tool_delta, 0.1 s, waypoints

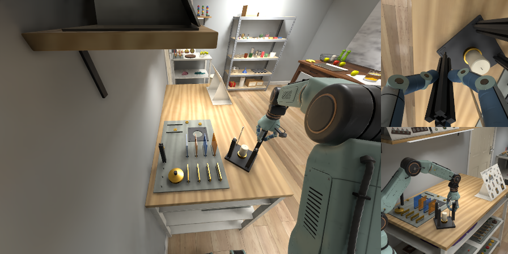R 384 501 477, 3 100 2, -95 2 32, 18, tips 0 -19 145, 14 7 146, -15 8 145. Base. Head -5 41. Camera 657, 0 66 75, 100 0 0

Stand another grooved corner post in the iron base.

R501502529500499500485t499513495i489495495m515490491 B500500500 E502500
